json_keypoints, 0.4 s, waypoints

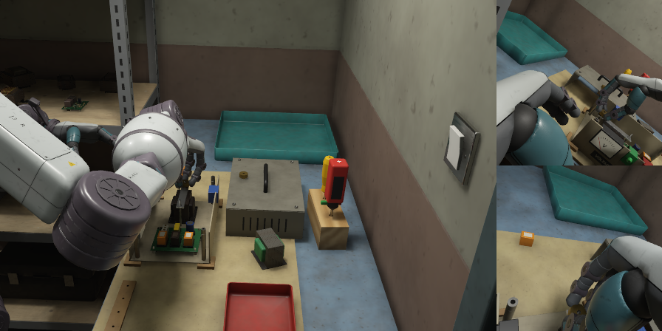R 592 -129 899, -3 7 -100, 93 37 0, 9, tips 28 42 152, 35 73 154, 8 70 152. L 416 44 936, 7 -92 -39, -100 -7 0, 105, tips 21 5 153, 30 -121 155, 6 -121 154. Base. Camera 77 -1203 1549, 50 74 -45, 84 -54 3
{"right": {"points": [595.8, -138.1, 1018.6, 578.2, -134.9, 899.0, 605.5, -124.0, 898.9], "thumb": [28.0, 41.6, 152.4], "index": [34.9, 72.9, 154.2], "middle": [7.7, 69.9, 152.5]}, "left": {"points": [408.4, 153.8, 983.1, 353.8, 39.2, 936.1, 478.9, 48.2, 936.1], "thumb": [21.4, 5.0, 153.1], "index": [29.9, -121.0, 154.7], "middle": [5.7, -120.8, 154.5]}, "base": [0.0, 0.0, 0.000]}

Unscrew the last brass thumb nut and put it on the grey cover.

{"right": {"points": [597.4, -136.0, 1019.6, 583.8, -131.8, 900.0, 602.0, -123.4, 899.9], "thumb": [18.9, 74.5, 137.4], "index": [31.0, 54.9, 147.0], "middle": [7.8, 58.5, 146.3]}, "left": {"points": [408.3, 154.4, 982.8, 353.7, 39.7, 935.9, 478.8, 48.7, 935.8], "thumb": [21.5, 4.6, 153.2], "middle": [5.7, -121.0, 154.5]}, "base": [0.0, 0.1, 0.000]}
